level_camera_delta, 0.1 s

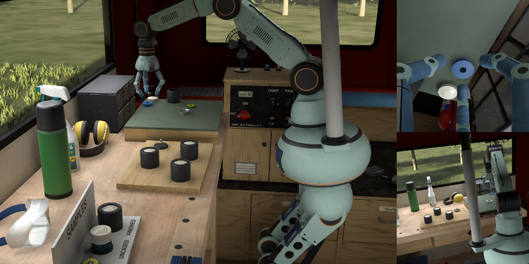R -199 483 1872, 1 100 0, -97 1 22, 52, tips 0 -34 147, 29 17 147, -29 17 147. Base. Camera 609, 0 33 94, 100 0 0

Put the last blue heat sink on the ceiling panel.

R491515524501489500501t500500501i500500500m500500500 B500500500
